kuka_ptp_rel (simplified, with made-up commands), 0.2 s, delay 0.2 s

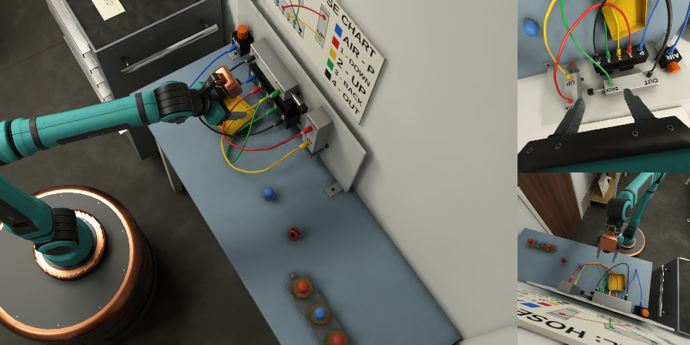R joints 29 -10 98 16 48 -23, 644 -273 288, 71 -16 -69, 21 98 -1, 70. Camera 160 -844 1600, 28 27 -92, 72 -69 2

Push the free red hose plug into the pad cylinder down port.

PTP_REL {A1 -0.93, A2 -0.75, A3 0.44, A4 -0.89, A5 0.14, A6 1.26}
